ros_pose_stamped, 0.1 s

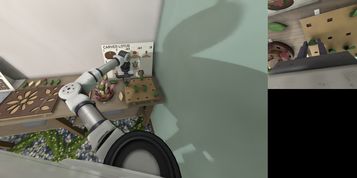R 758 156 865, -4 -2 -100, 31 -95 1, 33. Base. Camera 247 13 1389, 64 10 -76, 16 -99 0
pose: {position: {x: 0.7585, y: 0.1562, z: 0.8650}, orientation: {x: 0.988, y: 0.156, z: -0.022, w: 0.007}}
gripper: {position: 0.0328}
base: {forward: 0.0000, left: 0.0000, turn_left: 0.000}

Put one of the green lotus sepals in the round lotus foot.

pose: {position: {x: 0.7581, y: 0.1592, z: 0.9060}, orientation: {x: 0.987, y: 0.160, z: -0.027, w: 0.007}}
gripper: {position: 0.0320}
base: {forward: 0.0001, left: 0.0003, turn_left: 0.000}
